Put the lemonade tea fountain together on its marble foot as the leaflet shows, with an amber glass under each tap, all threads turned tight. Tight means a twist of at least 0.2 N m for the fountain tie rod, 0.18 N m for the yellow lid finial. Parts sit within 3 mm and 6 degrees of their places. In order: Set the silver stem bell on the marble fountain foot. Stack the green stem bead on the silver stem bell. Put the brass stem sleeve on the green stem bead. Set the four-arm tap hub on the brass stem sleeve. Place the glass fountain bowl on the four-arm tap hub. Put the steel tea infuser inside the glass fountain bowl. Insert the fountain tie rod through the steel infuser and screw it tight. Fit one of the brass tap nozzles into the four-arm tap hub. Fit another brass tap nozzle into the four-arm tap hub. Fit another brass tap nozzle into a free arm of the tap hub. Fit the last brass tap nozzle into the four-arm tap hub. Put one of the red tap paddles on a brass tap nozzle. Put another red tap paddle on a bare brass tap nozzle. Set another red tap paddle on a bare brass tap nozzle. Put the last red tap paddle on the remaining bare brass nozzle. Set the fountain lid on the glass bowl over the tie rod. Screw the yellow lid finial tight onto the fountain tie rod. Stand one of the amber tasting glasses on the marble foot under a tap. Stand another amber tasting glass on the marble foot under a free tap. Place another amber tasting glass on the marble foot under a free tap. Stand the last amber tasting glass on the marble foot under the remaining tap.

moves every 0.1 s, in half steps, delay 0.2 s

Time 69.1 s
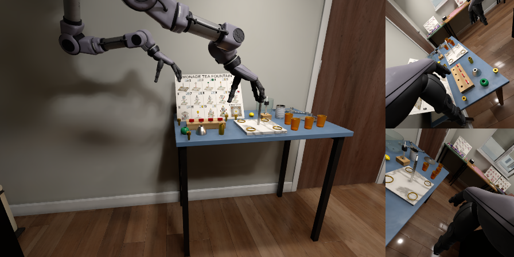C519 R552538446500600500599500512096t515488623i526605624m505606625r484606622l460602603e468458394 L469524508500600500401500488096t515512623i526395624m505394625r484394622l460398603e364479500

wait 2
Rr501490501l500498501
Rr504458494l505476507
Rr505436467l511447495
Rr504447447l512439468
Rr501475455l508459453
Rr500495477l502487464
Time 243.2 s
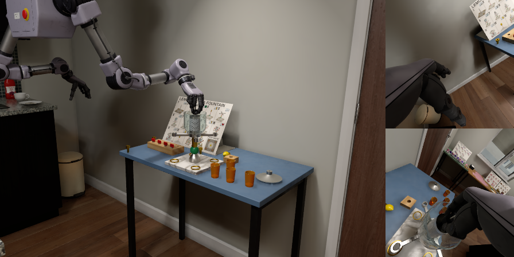C514 R505573630500600500568500427019t514527624i522560625m505562626r488543556l472540551e423533599 L334574730500600500434500425096t515512623i526395624m505394625r484394622l460398603e262529653

Rt501500499i500500499m500500499
R498502500t500499499i500501499m500501499
Rt500495500i500505500m500505499r500499501l500500501
Rt501493501i501510500m500510499r500498505l500499504
Ri501512500r500499505l501498505
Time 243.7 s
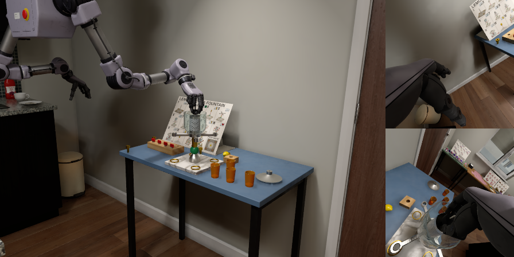C514 R505573630500600500567500426023t514526624i522563625m505565626r488543556l472540551e423533600 L334574730500600500434500425096t515512623i526395624m505394625r484394622l460398603e262529653

R500496500t501498501i501507500m500505500r500499505l501498506
R502482500i500502500r500499505
R506466504500496500500t500501500r500499504l500499503
R516456514502490500500r500499503
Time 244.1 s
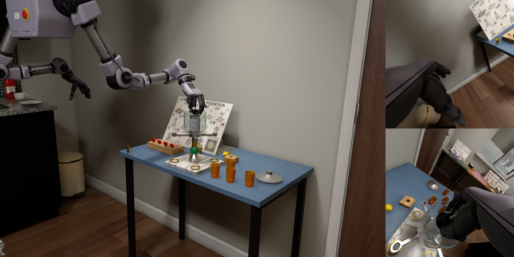C514 R505573630500600500567500425040t515519625i523575625m505574625r488542561l473538556e423533600 L334574729500600500434500425096t515512623i526395624m505394625r484394622l460398603e262529653

R523458525502484500500i500499500l500500501
R537466537500476500500r500500501
R547476547500470500500r500500501
R553482553502464498500
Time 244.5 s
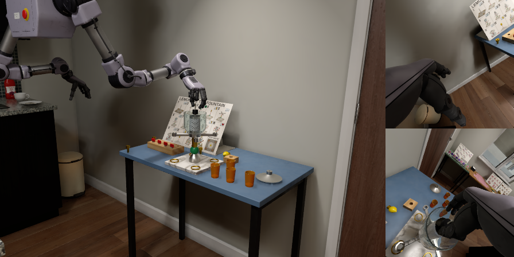C514 R508565633500600501571501430039t515520625i523574625m505574626r489540565l473537559e425531601 L334574729500600500434500425096t515512623i526395624m505394625r484394622l460398603e262529653

R551486553502464498500
R547490553502464498500
R545490553502464498500
R535494551502462498500
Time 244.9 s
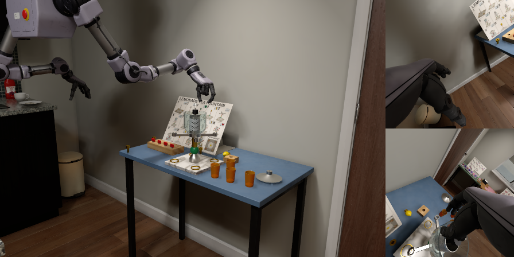C514 R519561644500600501588501452038t515520625i523573625m505574626r489540566l473538559e433525609 L334574729500600500434500425096t515512623i526395624m505394625r484394622l460398603e262529653

R523500551502462498500
R513508550502462500500
R503514548502464500500
R491520546502464500500
